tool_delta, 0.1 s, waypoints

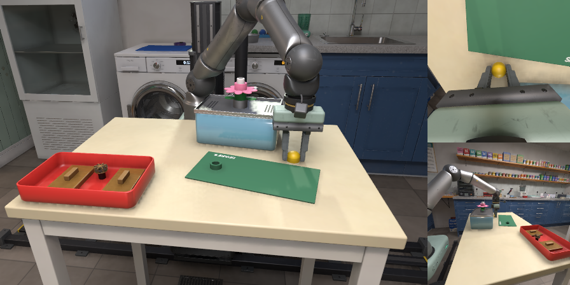R 192 346 682, 0 100 0, -99 0 13, 31. Camera 360, 0 41 91, 100 1 0

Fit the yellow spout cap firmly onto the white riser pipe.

R495505434500500501490
